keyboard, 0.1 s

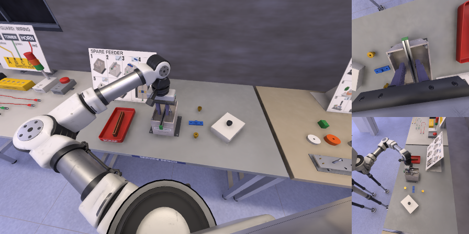R -58 445 419, 0 100 0, -99 0 15, 28. Base. Camera 583, 0 75 66, 100 0 0

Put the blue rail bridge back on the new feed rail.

> d7 r7 s1 i1 q3 l1
